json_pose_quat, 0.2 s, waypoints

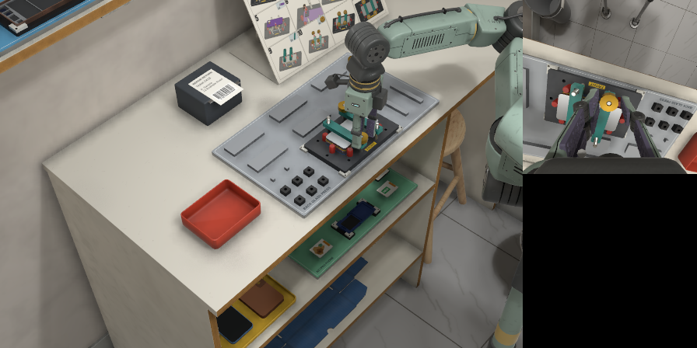R 574 22 929, 0 0 -100, -27 96 0, 35. Base. Camera -127 984 2080, 50 -46 -73, -72 -69 -5
{"arm": {"position": [0.574, 0.022, 0.929], "rotation": [0.000, -0.135, 0.991, -0.001], "gripper": 0.035}, "base": [0.000, 0.000, 0.000]}

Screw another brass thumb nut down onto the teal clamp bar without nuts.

{"arm": {"position": [0.575, 0.021, 0.929], "rotation": [0.000, 0.130, 0.991, -0.001], "gripper": 0.022}}
